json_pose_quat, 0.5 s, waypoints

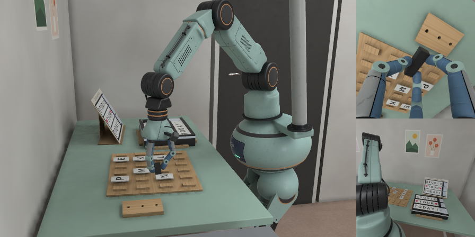R 460 327 120, 1 1 -100, 99 -10 1, 29, tips 0 -16 147, 20 16 148, -21 16 149. Base. Camera 612 1330 541, -20 -94 -26, -98 21 0
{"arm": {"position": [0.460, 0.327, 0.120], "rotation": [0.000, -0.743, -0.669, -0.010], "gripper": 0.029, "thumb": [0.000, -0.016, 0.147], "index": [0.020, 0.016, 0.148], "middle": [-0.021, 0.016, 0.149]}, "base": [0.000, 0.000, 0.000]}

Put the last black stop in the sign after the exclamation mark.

{"arm": {"position": [0.411, 0.154, 0.119], "rotation": [0.000, -0.857, -0.515, -0.004], "gripper": 0.014, "thumb": [0.000, -0.006, 0.143], "index": [0.018, 0.010, 0.147], "middle": [-0.020, 0.010, 0.148]}}
